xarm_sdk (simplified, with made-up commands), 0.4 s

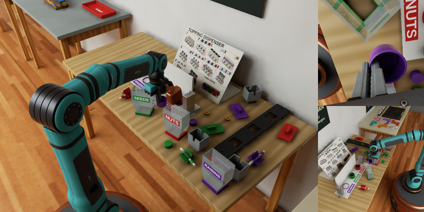R 522 224 132, -1 0 -100, 99 11 -1, 4. Base. Camera -52 -683 1000, 41 65 -64, 82 -56 -4
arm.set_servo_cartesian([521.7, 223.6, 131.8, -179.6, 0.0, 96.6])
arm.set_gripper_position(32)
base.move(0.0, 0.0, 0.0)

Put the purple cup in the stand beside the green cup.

arm.set_servo_cartesian([595.5, 302.4, 136.7, -179.8, 0.1, 89.7])
arm.set_gripper_position(1)
base.move(0.1, -0.2, 0.0)
